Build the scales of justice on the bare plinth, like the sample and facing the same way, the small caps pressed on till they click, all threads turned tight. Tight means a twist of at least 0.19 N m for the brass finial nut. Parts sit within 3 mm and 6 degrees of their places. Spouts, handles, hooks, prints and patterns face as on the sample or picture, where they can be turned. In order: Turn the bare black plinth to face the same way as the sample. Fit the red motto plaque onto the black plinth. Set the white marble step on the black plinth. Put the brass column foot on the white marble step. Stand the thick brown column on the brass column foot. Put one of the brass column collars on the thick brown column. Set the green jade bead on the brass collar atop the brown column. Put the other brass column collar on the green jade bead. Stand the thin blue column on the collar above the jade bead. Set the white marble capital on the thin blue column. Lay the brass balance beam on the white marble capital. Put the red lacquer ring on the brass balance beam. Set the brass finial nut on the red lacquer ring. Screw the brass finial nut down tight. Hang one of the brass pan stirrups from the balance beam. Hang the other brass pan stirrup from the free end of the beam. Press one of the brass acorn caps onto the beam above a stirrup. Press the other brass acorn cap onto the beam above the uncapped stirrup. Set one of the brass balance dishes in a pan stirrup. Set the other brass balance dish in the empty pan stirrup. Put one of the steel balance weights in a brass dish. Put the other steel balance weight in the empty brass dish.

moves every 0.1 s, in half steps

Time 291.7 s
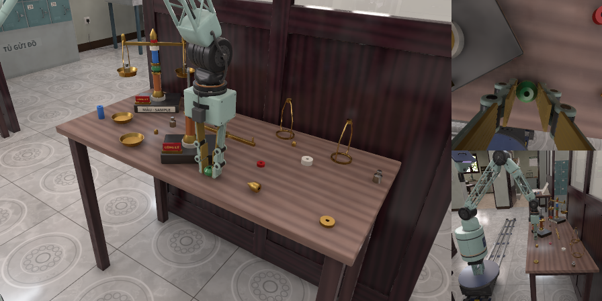C530 R490643471500600500583500444034e444460424

hold
hold
R501482502
R499462503
R496436506
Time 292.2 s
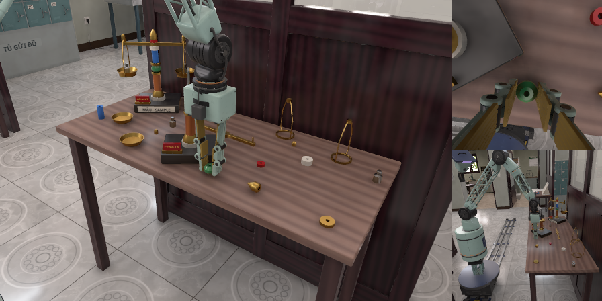C530 R490639471500600500583500444034e442458422

R494420511
R490406517
R489398524497500499500
R486396528
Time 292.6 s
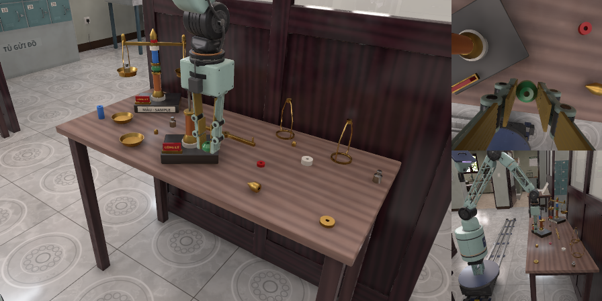C530 R488620475501600500583499444034e433449416

R486396528
R487398525
R485396526498500501500
R485398526
